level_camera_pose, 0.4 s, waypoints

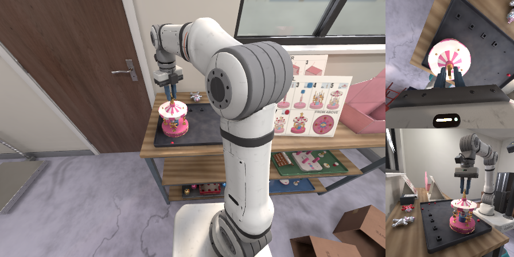R -97 312 517, 0 100 0, 77 0 64, 18. Base. Camera 518, 0 71 71, 100 0 0
R476578379500600500577500564018 B500500500

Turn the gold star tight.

R476578379500600501577499564048
